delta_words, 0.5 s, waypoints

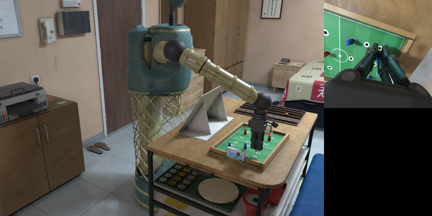R 467 671 1285, 0 100 0, -61 0 -80, 10. Base. Camera 749, 0 34 94, 100 1 0

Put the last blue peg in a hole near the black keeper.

R left 4 down 18 near 5 tipaway 0 close 10 B500500500
